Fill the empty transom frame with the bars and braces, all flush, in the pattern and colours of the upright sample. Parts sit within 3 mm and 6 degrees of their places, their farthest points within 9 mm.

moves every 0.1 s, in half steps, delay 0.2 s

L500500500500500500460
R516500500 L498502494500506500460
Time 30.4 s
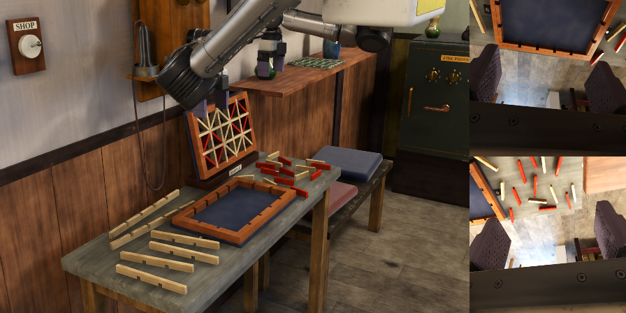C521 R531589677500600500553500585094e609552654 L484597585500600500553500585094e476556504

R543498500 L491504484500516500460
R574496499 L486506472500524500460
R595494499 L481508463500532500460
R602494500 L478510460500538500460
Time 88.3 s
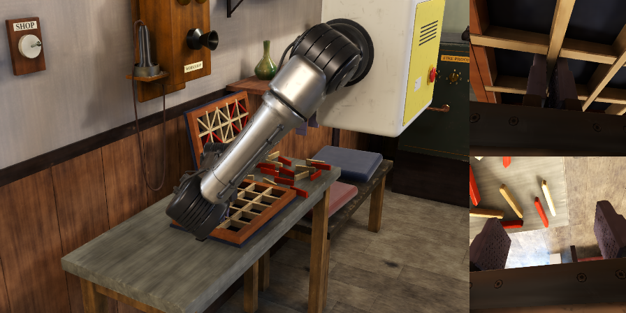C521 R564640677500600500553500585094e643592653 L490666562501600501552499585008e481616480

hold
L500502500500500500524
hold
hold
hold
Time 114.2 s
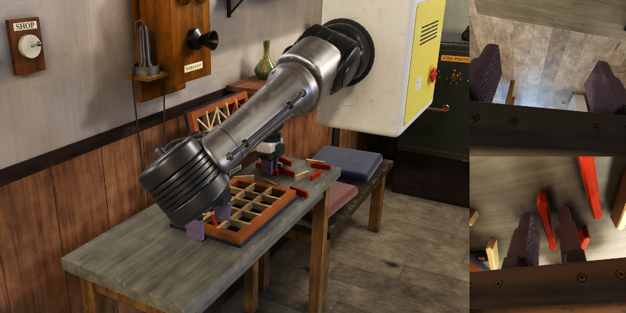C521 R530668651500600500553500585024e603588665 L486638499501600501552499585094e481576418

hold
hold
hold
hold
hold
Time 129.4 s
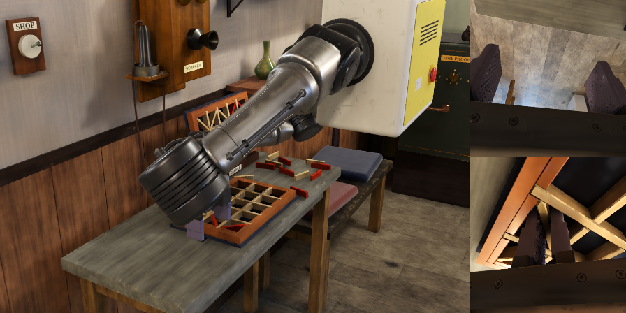C521 R481666576499600500597501523011e551613619 L486638499501600501552499585094e481576418

hold
R500476500
R504454504500498500500
R521458527500494500500
R546480552500490500500
R568494573501488499500e562494573
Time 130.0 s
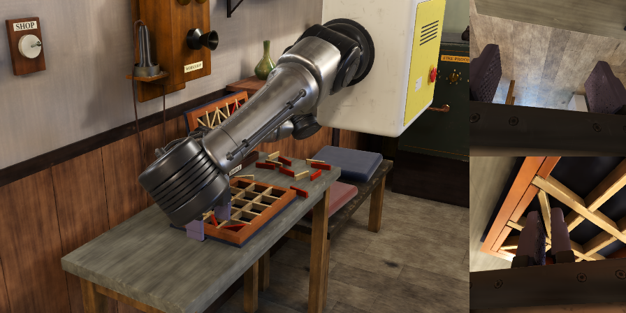C521 R482660577499600500597501524011e551612621 L485638499501600501552499585094e481576418

R576500582501486499500e573490579
R576500585499484499500e580486578
R577500587499484499500e585482574
R577500587500484500500e585474569
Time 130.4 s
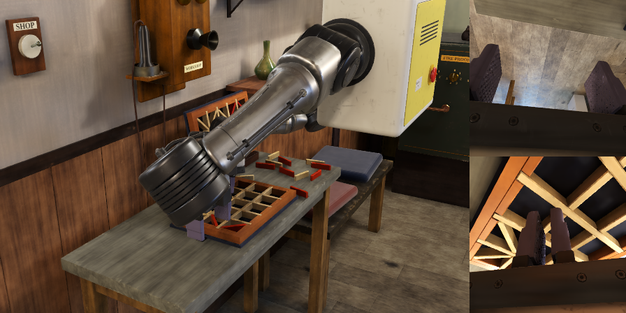C521 R496658593499600500594501533011e563611635 L486638499501600501552499585094e481576418

R577502587500484500500
R577502587500484497500
R576500585500484497500
R576500585500484500500
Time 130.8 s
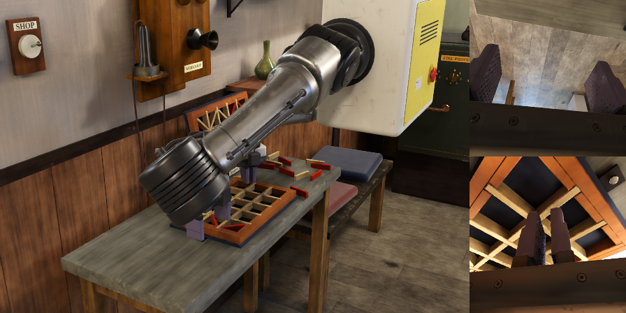C521 R512658611499600500590501544011e581606650 L486638499501600501552499585094e481576418

R578500585500484500500
R578500585500484500500e584444540
R574502584500484500500e579442534
R569504581501486499500
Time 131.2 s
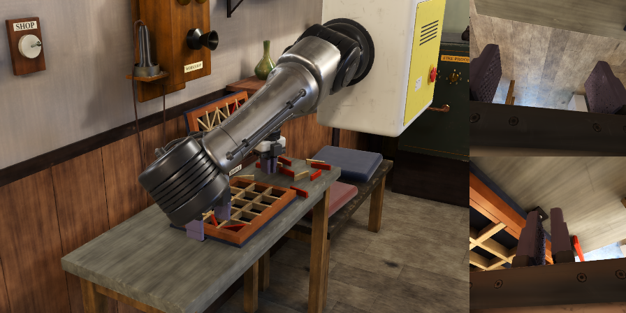C521 R529658630500600500584500555011e601597660 L486638499501600501552499585094e481576418

R564508572501486499500
R546514552500490500500
R528516531500494500500
R512510513
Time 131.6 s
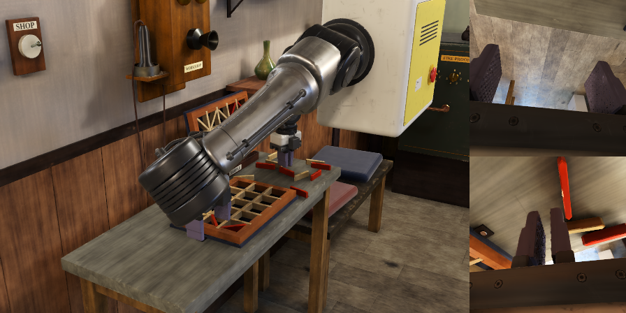C521 R543659646500600500577500564011e616586666 L486638499501600501552499585094e481576418

R503504503
hold
hold
R497504503500500500513
R495508507
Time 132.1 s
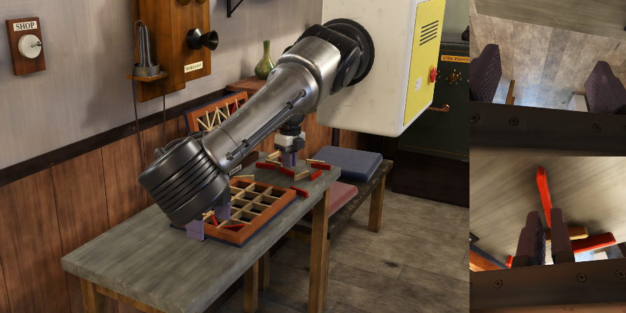C521 R546661648500600500576500565011e619584666 L486638499501600501552499585094e481576418

R495510507
R494510505
R494512505
R494512505
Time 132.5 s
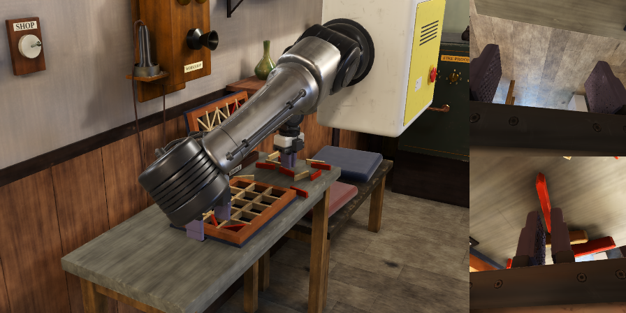C521 R545662650500600500576500565013e619585666 L486638499501600501552499585094e481576418

R497518503
R500524503
R501518501
hold
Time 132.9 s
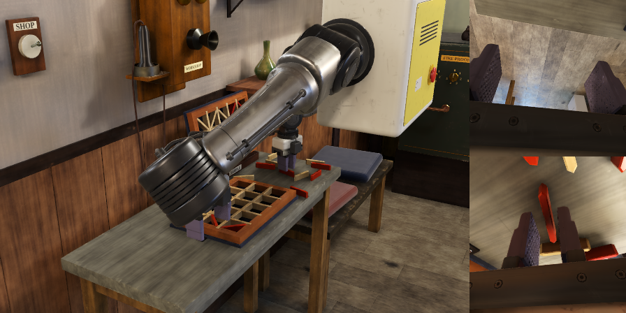C521 R544665650500600500576500565024e617586665 L486638499501600501552499585094e481576418

hold
hold
R500500500500500500476
hold
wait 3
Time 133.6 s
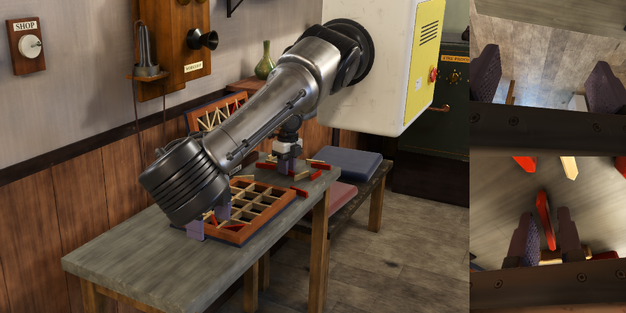C521 R544668651500600500576500565024e617587665 L486638499501600501552499585094e481576418

hold
hold
hold
hold
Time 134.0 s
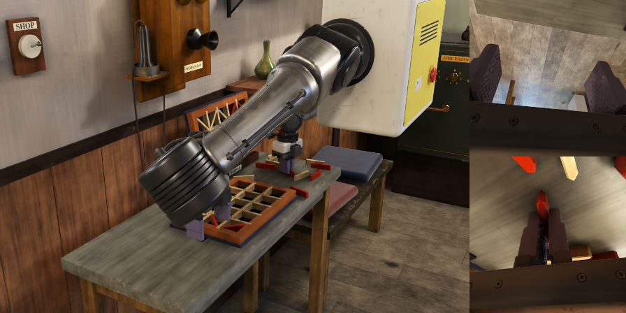C521 R544668651500600500576500565007e617587665 L486638499501600501552499585094e481576418

hold
R500470500
R498442494500498500500
R486442478500490500500
R469460453500480500500
R453478426499472499500e449520497
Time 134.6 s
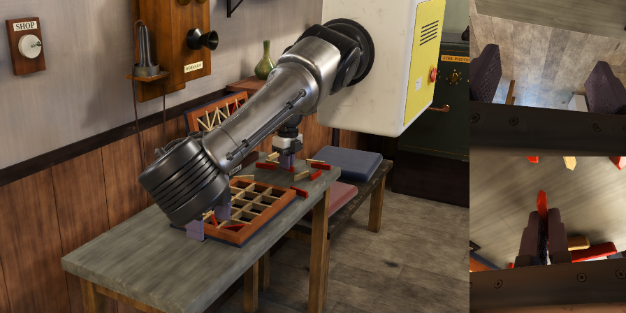C521 R544662650500600500576500565007e618585666 L486638499501600501552499585094e481576418

R446490412500466500500
R443498409500466500500
R445500407500466500500
R443500409500466500500
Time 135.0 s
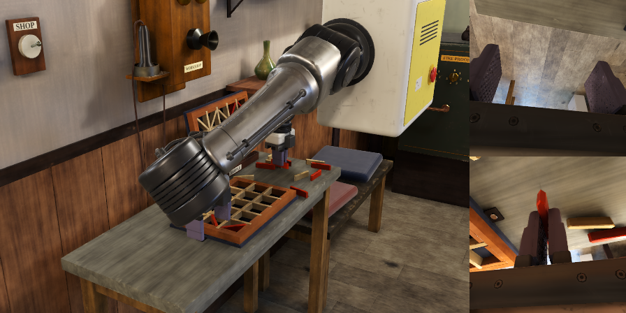C521 R535656637500600500562500579007e609588665 L486638499501600500552499585094e481576418

R443500409500466500500
R443500409500466500500e414528467
R445500407500466500500e412524464
R444500410500466500500
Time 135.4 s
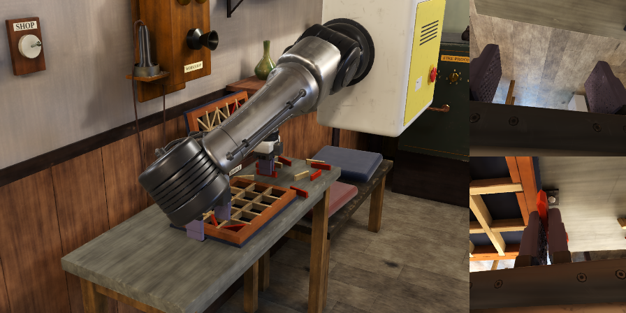C521 R523656617500600500540500591007e592597659 L486638499501600500552499585094e481576418

R443500409499466501500
R445500407499466501500
R445500407500466500500
R443502409500466500500
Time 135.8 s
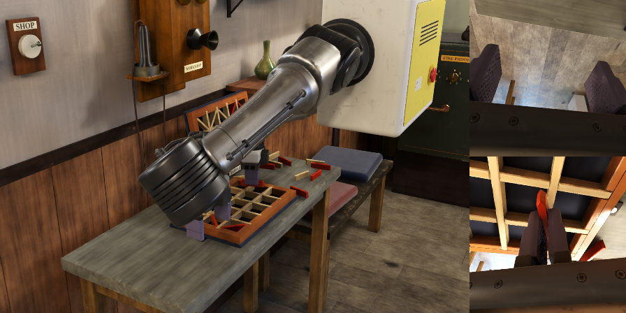C521 R511656598500600500516500599007e574602650 L486638499501600500552499585094e481576418

R444502410500466500500
R454508421500470500500e433498442
R463512437500476500500
R475516463500484500500
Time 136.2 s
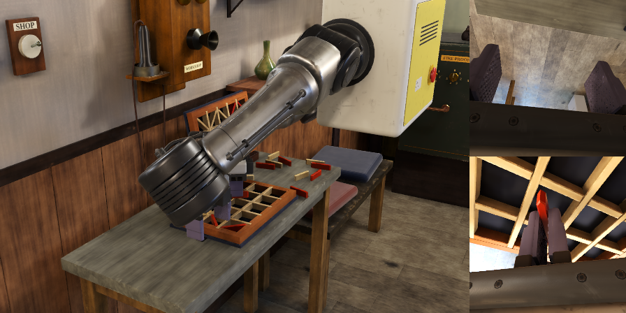C521 R499656578500600500490500600007e556605636 L486638499501600500552499585094e481576418

R490516482499490501500
R498510494
hold
hold
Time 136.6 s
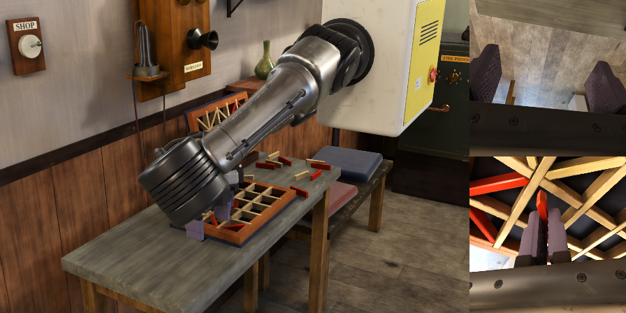C521 R494659569500600500477500597007e548605629 L485638499501600500552499585094e481576418

hold
R501504501
R503508500499500499500
R503510500
